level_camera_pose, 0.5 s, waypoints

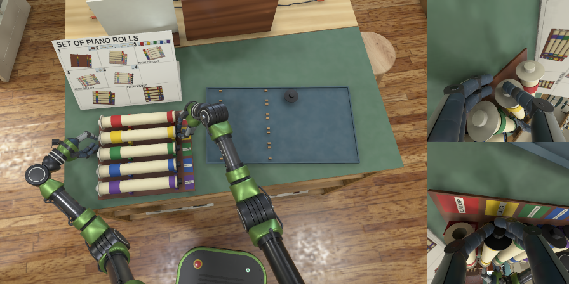R -132 1156 410, -46 86 -22, 37 -4 -93, 8, tips 0 -15 145, 12 3 144, -12 17 147. L -473 1163 362, 46 74 48, 32 -65 69, 17, tips 0 17 145, 12 -17 146, -12 -16 147. Base. Camera 1194, 0 95 30, 100 0 0
R467789353454586478537496407008t500500500i500500500m500500500 L382791340546574548532435569017t500500500i500500500m500500500 B500500500

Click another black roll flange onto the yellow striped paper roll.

R465789352454586478537496407000t500509496i500496498m500489497 Lt500501500
